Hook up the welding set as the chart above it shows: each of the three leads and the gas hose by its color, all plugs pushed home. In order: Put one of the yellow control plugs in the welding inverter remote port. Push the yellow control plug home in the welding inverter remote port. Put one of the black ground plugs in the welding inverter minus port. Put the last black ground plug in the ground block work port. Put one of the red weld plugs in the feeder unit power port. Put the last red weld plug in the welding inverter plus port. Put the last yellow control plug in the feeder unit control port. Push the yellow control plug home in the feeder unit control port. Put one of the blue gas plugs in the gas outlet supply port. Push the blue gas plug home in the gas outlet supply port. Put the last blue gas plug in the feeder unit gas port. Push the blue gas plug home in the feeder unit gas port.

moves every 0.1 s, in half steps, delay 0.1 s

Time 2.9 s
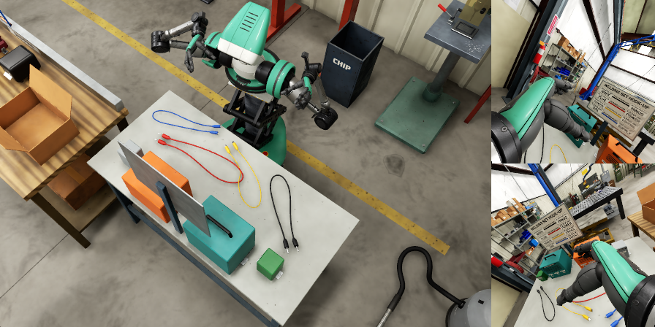C561 R447860587552537423418496443096t515488623i521606624m504606625r487607622l472604602e383900661 L543869542418519447456539581096t515512623i521394624m504394625r487393622l472396602e599950572

hold
R501494502 L501494502
R503482505e504486499 L502482503e495484496
R504464507498500501500e507470503 L503466505498500501500e490470495
R504448507e508458505 L504450507e491456497
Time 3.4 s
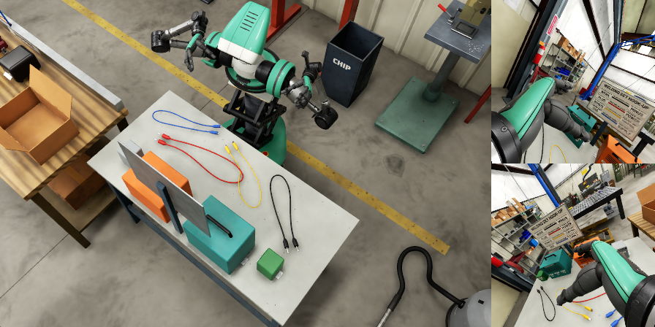C561 R447858587552537423418496443096t515488623i521606624m504606625r487607622l472604602e384899661 L543867542418519447456539581096t515512623i521394624m504394625r487393622l472396602e599948571

R503444505e509454503 L503444505e497446499
R501452502e509458506 L501450502e497452502
R499456498e507460510 L500456500e495458503
R498460497e505462511 L499460498e493462504
